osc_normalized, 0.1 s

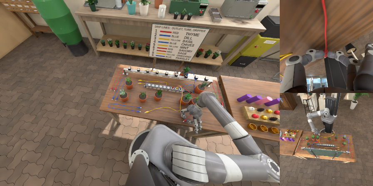R 389 -29 14, -41 -2 -91, -35 -92 17, 7, tips 0 -18 158, 30 120 161, 0 12 160, -30 119 162. Base. Head 35 61. Camera -6 194 858, 40 28 -87, 57 -82 0

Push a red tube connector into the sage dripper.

[0.028, -0.014, 0.097, -0.010, -0.042, 0.021, 1.00, 0.000, 0.000, 0.000, 0.000, -0.023, 0.015, 0.000, 0.000, 0.000, 0.000, -0.018, 0.013, 0.000, 0.000, 0.000, 0.000, 0.000]
